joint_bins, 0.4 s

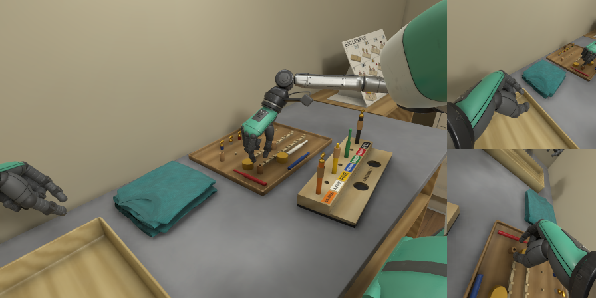R joints 107 47 -90 80 120 -68 -53, 595 -160 65, -1 0 -100, 17 98 0, 15, tips 15 26 125, 15 68 125, 7 43 74, -10 40 66, -22 39 59. L joints 108 62 -77 62 125 -77 -7, 615 343 191, -19 -54 -82, -94 35 -1, 11, tips 15 -28 125, 15 -65 125, 6 -44 74, -10 -40 66, -22 -39 60. Torso joints 152. Base. Camera 121 386 489, 66 -57 -48, -68 -73 -7

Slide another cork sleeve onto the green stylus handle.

127 130 129 131 127 131 128 39 128 128 128 128 128 128 128 128 128 128 128 128 128 128 128 128 128 128 128 128 128 128 29 128 128 128 128 128 128 128 128 128 128 128 128 128 128 128 128 128 128 128
